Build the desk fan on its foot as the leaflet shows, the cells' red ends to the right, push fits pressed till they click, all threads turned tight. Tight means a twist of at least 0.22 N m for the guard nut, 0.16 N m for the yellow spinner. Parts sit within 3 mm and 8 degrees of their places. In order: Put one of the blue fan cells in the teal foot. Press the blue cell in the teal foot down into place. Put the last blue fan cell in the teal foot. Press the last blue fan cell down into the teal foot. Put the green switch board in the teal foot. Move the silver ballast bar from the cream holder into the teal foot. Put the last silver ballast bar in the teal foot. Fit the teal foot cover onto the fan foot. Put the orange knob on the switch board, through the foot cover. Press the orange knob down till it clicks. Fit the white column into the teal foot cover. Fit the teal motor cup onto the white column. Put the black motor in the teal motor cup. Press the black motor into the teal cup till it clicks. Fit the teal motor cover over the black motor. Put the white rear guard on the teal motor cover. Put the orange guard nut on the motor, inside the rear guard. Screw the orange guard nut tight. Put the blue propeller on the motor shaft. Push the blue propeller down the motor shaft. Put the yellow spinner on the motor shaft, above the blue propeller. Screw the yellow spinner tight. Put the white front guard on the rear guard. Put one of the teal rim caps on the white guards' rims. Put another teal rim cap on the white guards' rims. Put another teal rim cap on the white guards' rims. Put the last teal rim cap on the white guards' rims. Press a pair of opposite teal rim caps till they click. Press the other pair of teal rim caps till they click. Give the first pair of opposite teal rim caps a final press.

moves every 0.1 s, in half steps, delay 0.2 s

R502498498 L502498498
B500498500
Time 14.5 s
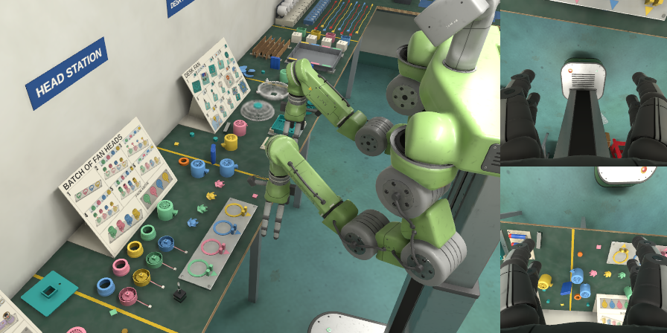C540 R545739568500600500473500404126t518426647i518574647m482574647r482426647e602704524 L528752485500600500527500596126t518574647i518426647m482426647r482574647e578709430

B501492499
B502483497
L501500504 B502475495
L502500509 B503467494
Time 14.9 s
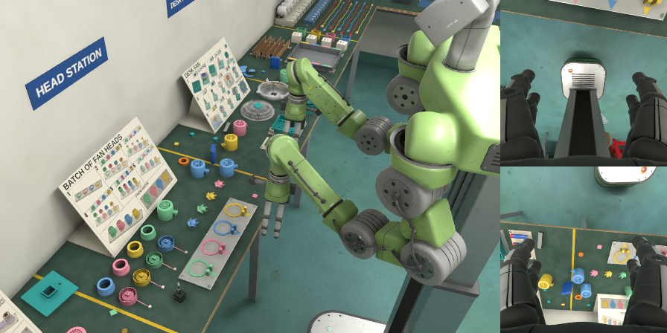C540 R546738570500600500473500404126t518426647i518574647m482574647r482426647e602704525 L528752486500600500527500596126t518574647i518426647m482426647r482574647e578709431

B504460493
B505454493
B505449492
B505446491
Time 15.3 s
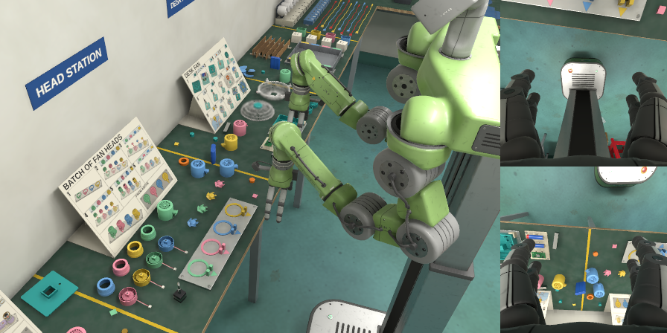C540 R551739587500600500471500404126t518426647i518574647m482574647r482426647e605704539 L531752504500600500529500596126t518574647i518426647m482426647r482574647e580709446

B505443490
B505441490
B505441490
B505442490
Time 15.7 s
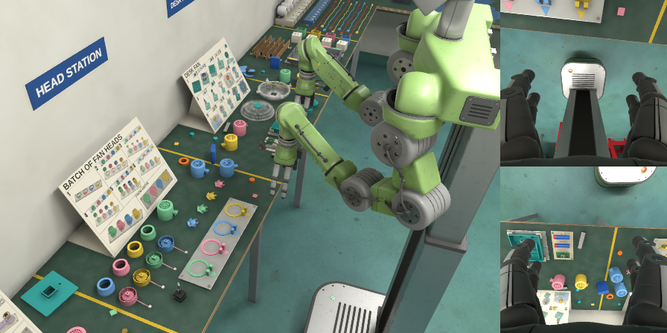C540 R559738613500600500468500405126t518426647i518574647m482574647r482426647e612704563 L537752531500600500532500595126t518574647i518426647m482426647r482574647e584709470

B505444490
B505447491
B505451492
B504456493
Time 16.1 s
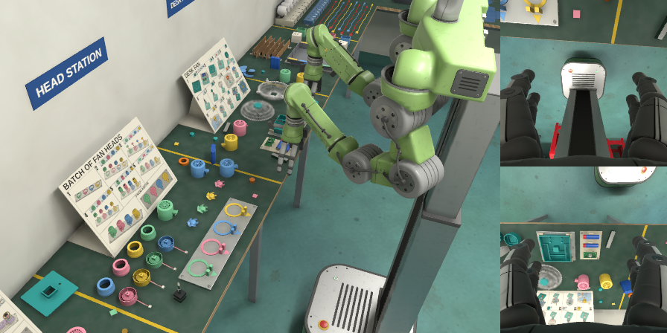C540 R569739641500600500465500406126t518426647i518574647m482574647r482426647e620704588 L544752559500600500534500594126t518574647i518426647m482426647r482574647e589709497

B504462494
B503469495
B502477496
B501485497
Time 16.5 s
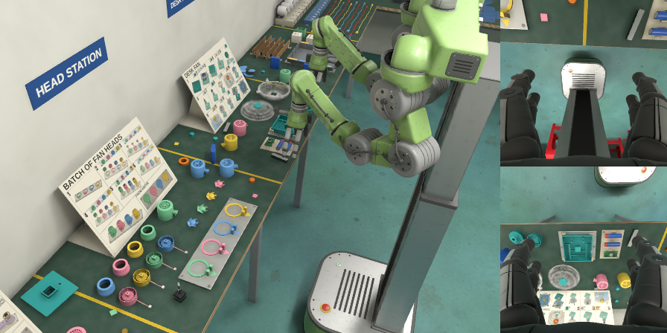C540 R576739660500600500464500407126t518426647i518574647m482574647r482426647e627704608 L550752579500600500536500593126t518574647i518426647m482426647r482574647e594709517

hold
hold
hold
hold
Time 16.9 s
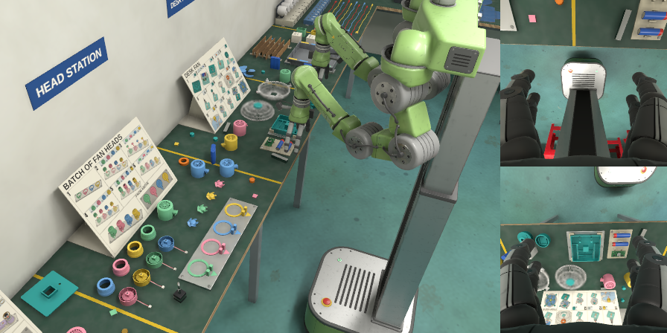C540 R578739666500600500463500407126t518426647i518574647m482574647r482426647e629703615 L552752585500600500537500593126t518574647i518426647m482426647r482574647e595709524

hold
hold
R495506497500490500500t500504500i500496500m500496500r500504500
R484512489500476500500t500510500i500490500m500490500r500510500
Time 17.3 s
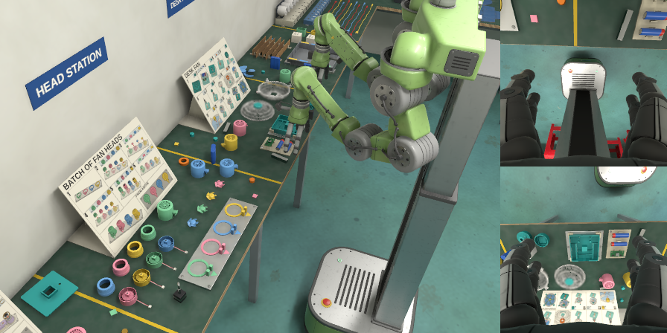C540 R578738665500600500463500407126t518426647i518574647m482574647r482426647e629704615 L551752584500600500537500593126t518574647i518426647m482426647r482574647e595709524

R475518485500462500500t500512500i500489500m500489500r500511500
R468524487500452500500t500510500i500489500m500489500r500511500
R469530490500448500500t500507500i500489500m500489500r500511500
R473530491502444502500t500505500i500489500m500489500r500511500
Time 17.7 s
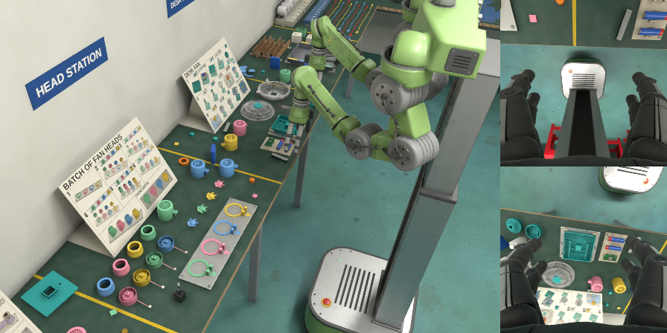C540 R574742663501600500484500401110t518437647i518563647m482563647r482437647e628705615 L551752584500600500537500593126t518574647i518426647m482426647r482574647e595709524

R475530491502444502500t500505500i500489500m500489500r500511500
R478528489500444502500t500506500i500496500m500496500r500504500
R480526490500444500500t500507500i500496500m500496500r500504500
R480526488500444500500t500504500i500499500m500500499r500501500
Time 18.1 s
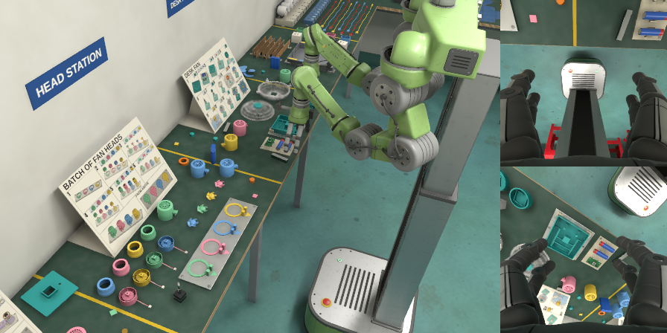C540 R567749662500600500526500404089t518445647i518550647m482550647r482450647e625708616 L551752584500600500537500593126t518574647i518426647m482426647r482574647e595709524

R480526486502444502500t500507500i500482499m500482499r500518499
R483526484502444502500t500499500i500499500m500499500r500501500
R485526485500444500500t500501500i500499500m500498500r500501500
R487524485500442500500t500501500i500507500m500507500r500493500
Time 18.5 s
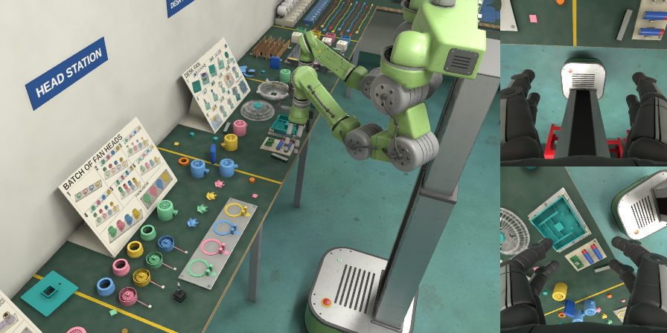C540 R562755659500600500565500424073t518452647i518542647m482542647r482458647e623710616 L551752584500600500537500593126t518574647i518426647m482426647r482574647e595709524

R487524483500442502500
R487524481500444502500
R489522482500444500500m500501500
R490524480500444500500
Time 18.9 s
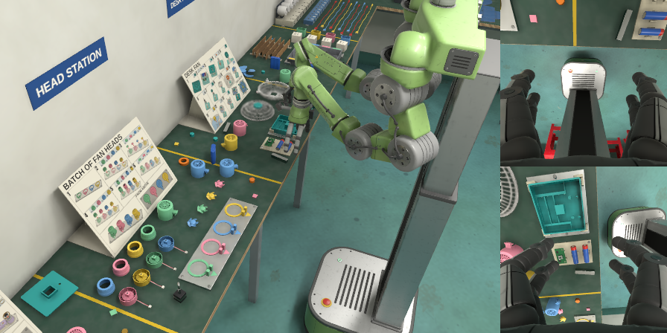C540 R559761657500600500589500454077t518452647i518546647m482546647r482454647e623711615 L551752584500600500537500593126t518574647i518426647m482426647r482574647e595709524

R490524478500444502500
R491524476500444502500
R495524476502444500500
R495524476502444500500
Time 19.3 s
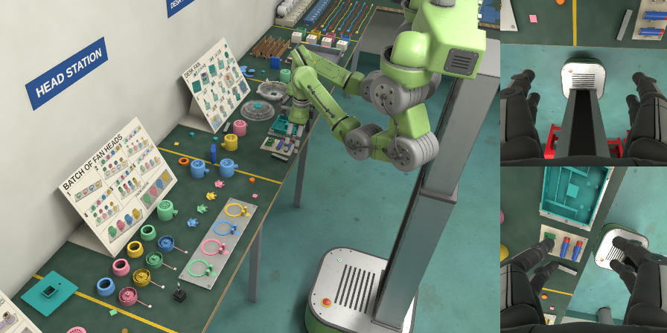C540 R556767652500600500600500502078t518453647i518547647m482547647r482453647e622712614 L551752584500600500537500593126t518574647i518426647m482426647r482574647e595709524

R495524473500444502500
R498524471500444502500
R500524471500444500500
R500526469500444500500e506498491
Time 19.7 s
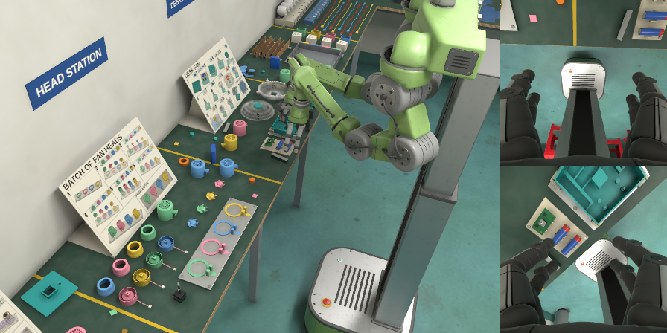C540 R555773646500600500590500544078t518453647i518547647m482547647r482453647e623713612 L551752584500600500537500593126t518574647i518426647m482426647r482574647e595709524

R500528467500442500500
R502530468500444500500
R504532470500450502500
R505534476500458502500
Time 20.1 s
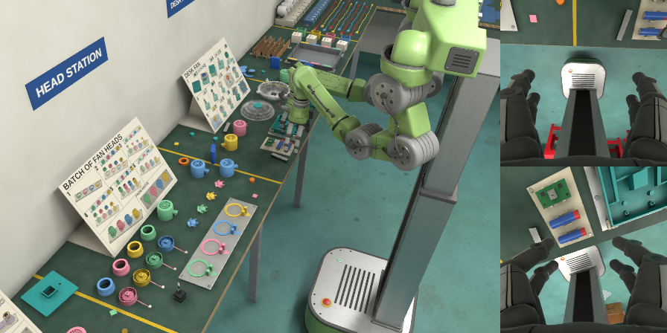C540 R554779640501600500562499578078t518453647i518547647m482547647r482453647e625713610 L551752584500600500537500593126t518574647i518426647m482426647r482574647e595709524

R505534485500472500500
R503528495500486500500
R500516498
hold
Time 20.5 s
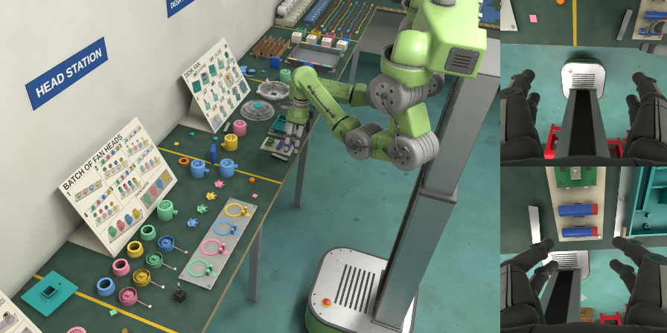C540 R555787636500600500539499592078t518453647i518547647m482547647r482453647e626715608 L551752584500600500537500593126t518574647i518426647m482426647r482574647e595709524

R502500498
hold
hold
hold
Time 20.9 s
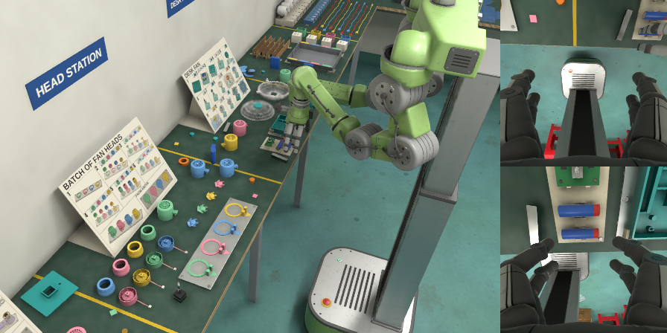C540 R555788636500600500538500592078t518453647i518547647m482547647r482453647e626716608 L551752584500600500537500593126t518574647i518426647m482426647r482574647e595709524

R502498498
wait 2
R499520494500498500500
R498542489
R498546491
R501536496
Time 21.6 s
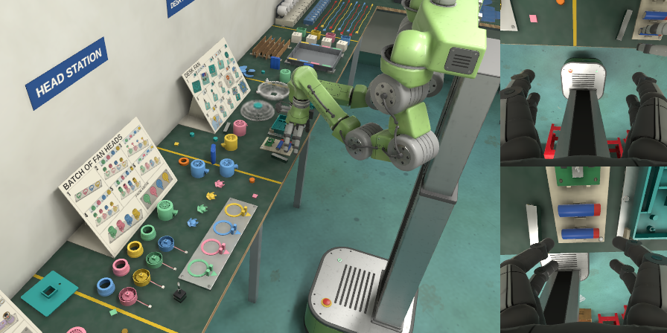C540 R555790635500600500538500593078t518453647i518547647m482547647r482453647e626716608 L551752584500600500537500593126t518574647i518426647m482426647r482574647e595709524

R500518498
R502504498
hold
Rt500502500i500498500m500497500r500502500
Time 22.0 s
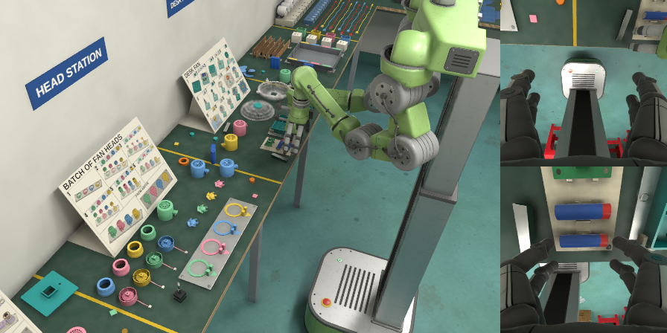C540 R554798634500600500537500593078t518453647i518547647m482547647r482453647e625719608 L551752584500600500537500593126t518574647i518426647m482426647r482574647e595709524

Rt500508500i500492500m500492500r500508500
Rt500501500i500499500m500498500r500501500
Rt500505499i500492499m500493499r500508499
Rt500501500i500498500m500498500r500502500
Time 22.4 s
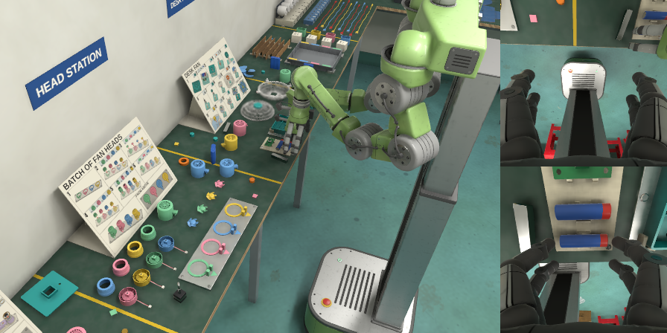C540 R555798634500600500537500593073t518456647i518545647m482544647r482455647e625719608 L551752584500600500537500593126t518574647i518426647m482426647r482574647e595709524

Rt500504500i500495500m500495500r500505500
Rt500505500i500496500m500496500r500504500
Rt500502500i500497500m500498500r500502500
Rt500507499i500490499m500491499r500510499
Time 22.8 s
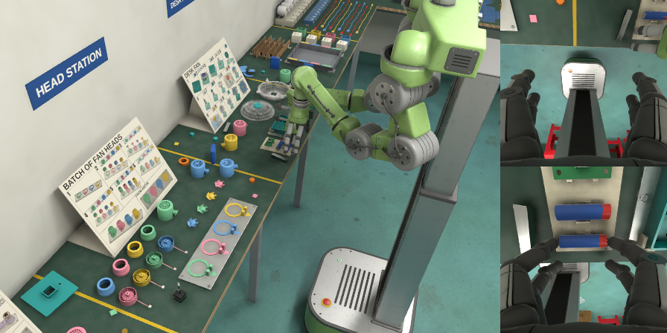C540 R555798634500600500537500593064t518459647i518540647m482540646r482460647e625719608 L551752584500600500537500593126t518574647i518426647m482426647r482574647e595709524

Rt500512498i500481497m500484497r500517497
Rt500515497i500478496m500481496r500519496
Rt500513497i500481496m500488497r500511497
Rt500513498i500482497m500496500r500503500
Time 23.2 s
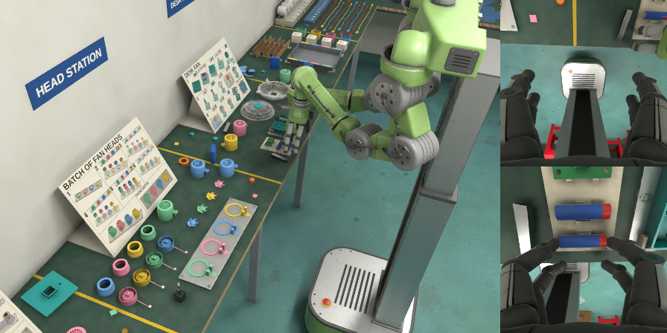C540 R555798634500600500537500593060t518461647i518538647m482531645r482470646e625719608 L551752584500600500537500593126t518574647i518426647m482426647r482574647e595709524

Rt500510499i500486498m500504502r500496502
Rt500508499i500489498m500507502r500493502
R500496498t500506500i500491499m500509502r500492502
R500480500i500493499m500508501r500492501
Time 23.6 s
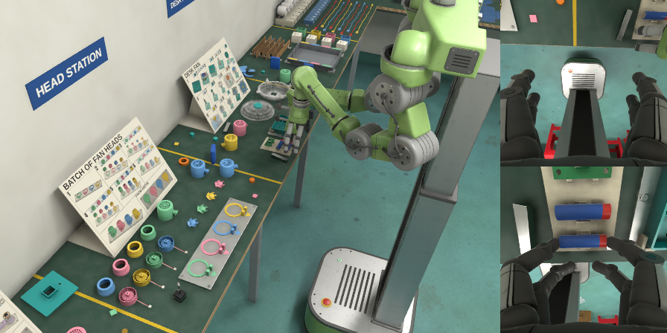C540 R555798634500600500537500593060t518462646i518538647m482520644r482479644e625719608 L551752584500600500537500593126t518574647i518426647m482426647r482574647e595709524

R500458502t500505500m500506501r500494501
R498436510i500494500m500504501
R493426523t500504500r500497501
R481450551
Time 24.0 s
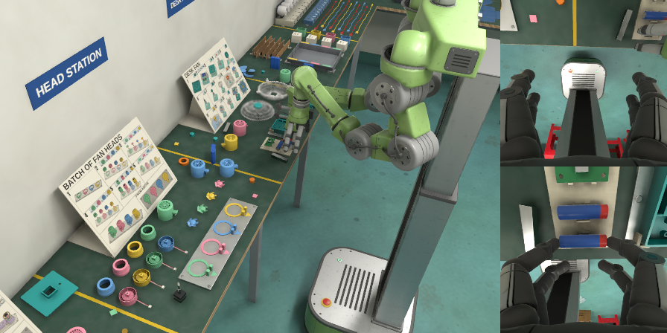C540 R554793634500600500537500593061t518461647i518538647m482530646r482470646e626718608 L551752584500600500537500593126t518574647i518426647m482426647r482574647e595709524

R472482580i500493499r500499500
R471500594500498500500t500505499i500492499m500499500r500501500
R474504599t500506499
R482496598i500491499m500498500r500502500
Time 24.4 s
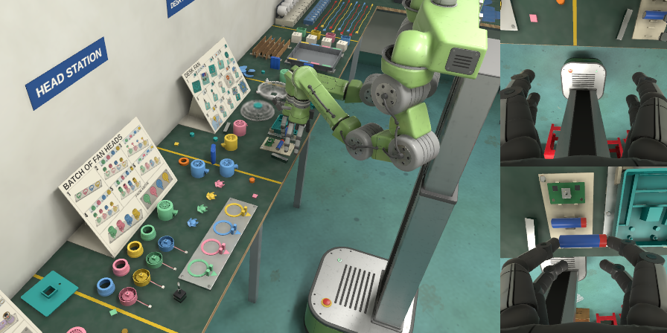C540 R551783645500600500537500593061t518461647i518539647m482532646r482468647e620714613 L551752584500600500537500593126t518574647i518426647m482426647r482574647e595709524

R489488596i500492499
R496496583502498500500t500505499i500493499m500500499r500500499
R499512565m500502500r500499500
R499526536t500504500i500494499r500498500
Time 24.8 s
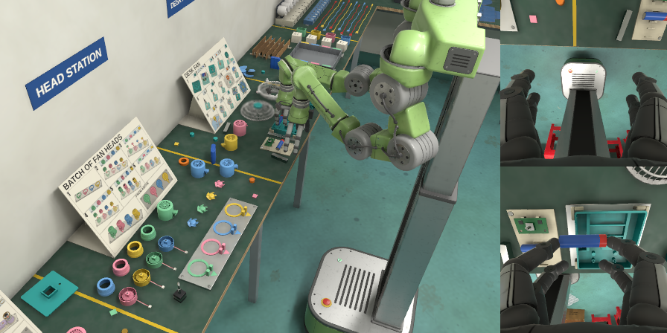C540 R546783667500600499537501593061t518461647i518538647m482530646r482469647e609710624 L551752584500600500537500593126t518574647i518426647m482426647r482574647e595709524

R500530512
R502518500
Rt500506499i500491499m500498500r500502500
Rt500507499i500490499m500497499r500503499
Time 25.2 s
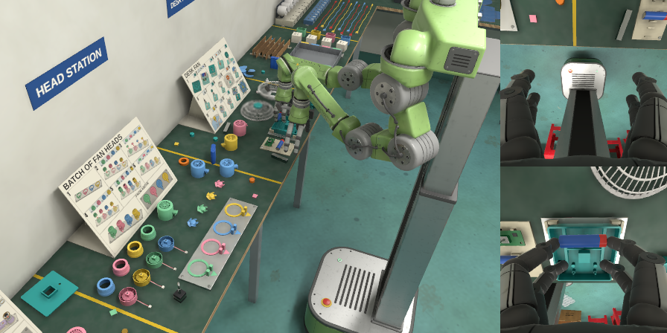C540 R545788677501600499536500593061t518461647i518538647m482532646r482468646e605710631 L551752584500600500537500593126t518574647i518426647m482426647r482574647e595709524

hold
Rt500506499i500491499m500499500r500501500
Rt500505499i500492499m500501500r500499500
R500508498t500504500i500493500m500502501r500498501
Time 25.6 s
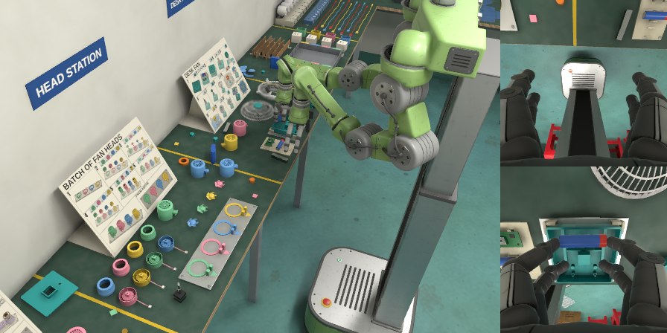C540 R546789677500600500536500593061t518462647i518538647m482529646r482471645e605710630 L551752584500600500537500593126t518574647i518426647m482426647r482574647e595709524

R500522500500502500500i500494500m500503501r500497501
R502528498
R502526498i500494499
R502518498
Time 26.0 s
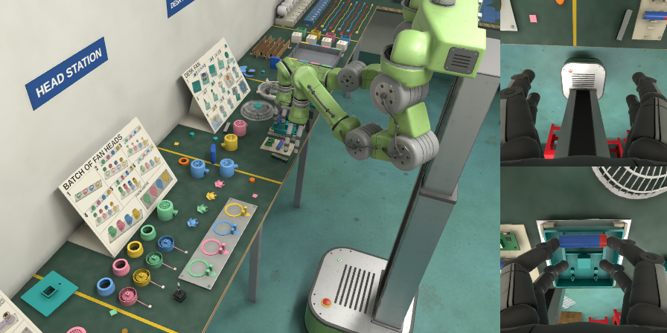C540 R545792677500600500537500593061t518461647i518539647m482532647r482468647e605711631 L551752584500600500537500593126t518574647i518426647m482426647r482574647e595709524

Ri500493499m500499499r500500499
Rt500502500i500497500r500501500
Rt500501500i500500501m500500501r500500501
R500500498t500499500i500501501m500502501r500499501
Rt500498500i500502500m500503501r500498500
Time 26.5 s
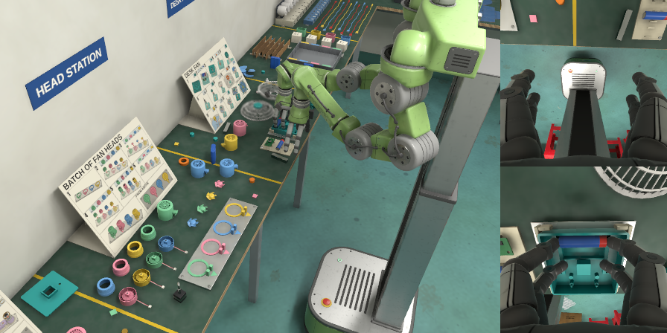C540 R546795677500600500537500593062t518461647i518539647m482531646r482468646e604712631 L551752584500600500537500593126t518574647i518426647m482426647r482574647e595709524

Rt500497500i500502500m500503500r500497500
Rt500497500i500503500m500504500r500496500
Rt500496500i500504500m500509500r500491500
Rt500499499i500502499
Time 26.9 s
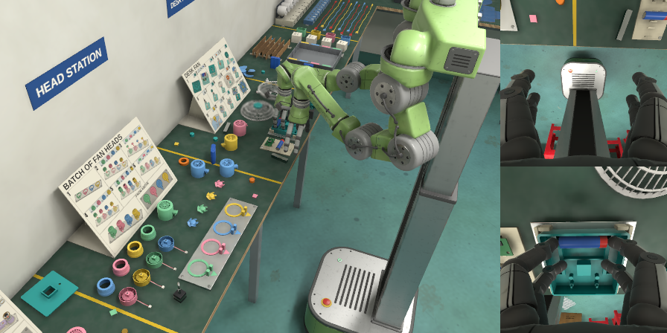C540 R545796677500600500537500593066t518459647i518541647m482534647r482466647e604712631 L551752584500600500537500593126t518574647i518426647m482426647r482574647e595709524

Ri500500499
hold
R502490498
R500478498
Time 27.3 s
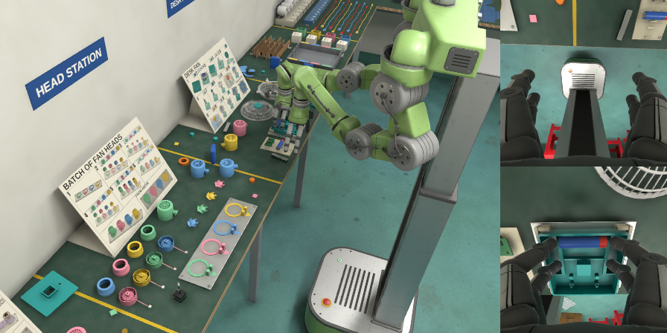C540 R545796677500600500537500593070t518457646i518543647m482542647r482458647e604712631 L551752584500600500537500593126t518574647i518426647m482426647r482574647e595709524

R500476498497500493500
R498486498493500484500
R496492499495500485500
hold
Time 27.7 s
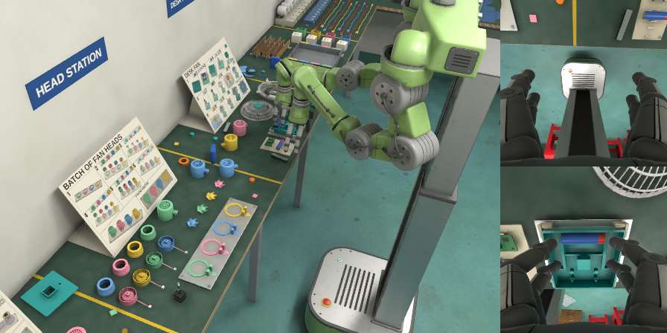C540 R546792677504600498537500593069t518457646i518543647m482542647r482458647e604711632 L551752584500600500537500593126t518574647i518426647m482426647r482574647e595709524

hold
L503498496
hold
hold
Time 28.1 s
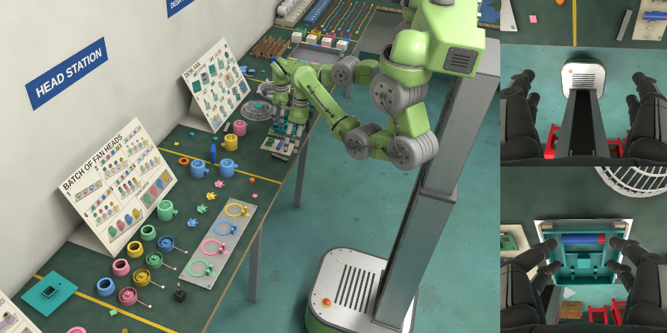C540 R545792677509600497537500593069t518457646i518543647m482542647r482458647e599708634 L551752584500600500537500593126t518574647i518426647m482426647r482574647e595709524

Rt500503500i500497500m500498499r500502499
Rt500509500i500492500m500492499r500508499
Rt500512500i500488500m500488500r500512500
Rt500512500i500488500m500488500r500512500
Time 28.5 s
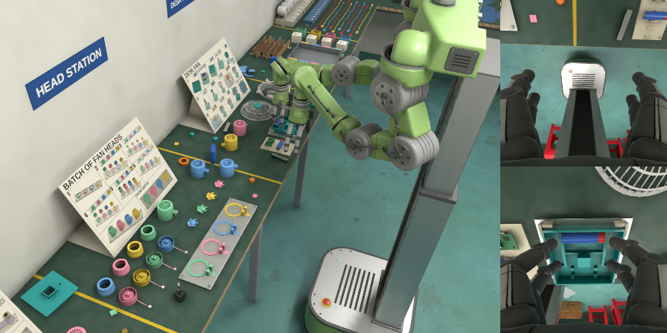C540 R545792677509600497537500593067t518459646i518541647m482541647r482459647e599708634 L551752584500600500537500593126t518574647i518426647m482426647r482574647e595709524

Rt500504500i500494500m500494500r500505500
Rt500517496i500475493m500475493r500525493
Rt500503500i500496500m500496500r500504500
Rt500511497i500484496m500484496r500516496
